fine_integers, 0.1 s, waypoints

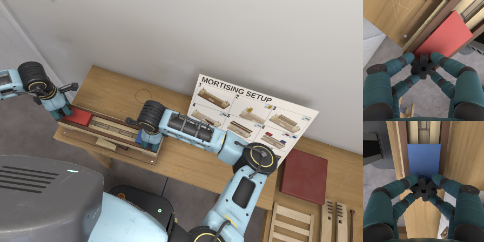R 354 -25 923, 0 0 -100, 100 1 0, 20, tips 19 -15 128, 19 21 130, -19 16 129, -19 -21 130. L 352 326 924, 0 0 -100, -72 -69 0, 24, tips 20 18 129, 19 -22 130, -19 -13 128, -19 21 130. Base. Camera 124 -131 1757, 37 4 -93, 30 -95 8
35368,-2450,92348,22036,22368,-7,1955,1877,-1524,12848,1857,2051,13024,-1857,1560,12881,-1857,-2120,13039,35218,32569,92409,28862,-12368,-9,2378,2030,1806,12910,1857,-2192,13041,-1857,-1304,12799,-1857,2051,13007,0,0,0

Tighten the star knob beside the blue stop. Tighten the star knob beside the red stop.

35316,-2531,92388,26428,16953,-35,548,1860,-911,12592,1857,-70,12125,-1857,323,12387,-1857,85,12159,35270,32418,92495,28806,-12536,-4,905,1878,955,12618,1857,-21,12243,-1857,-241,12327,-1857,1,12211,74,-26,1
